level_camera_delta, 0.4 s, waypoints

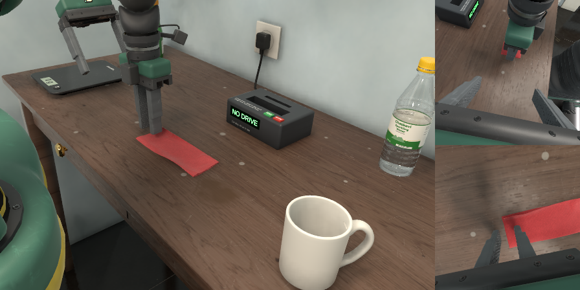R -126 380 715, 4 100 -4, 70 -6 -71, 28. L -229 285 816, 39 83 -40, -71 -1 -71, 100. Base. Camera 405, 2 51 86, 100 -4 0

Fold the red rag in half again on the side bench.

R500512500 L500500500 B500500500
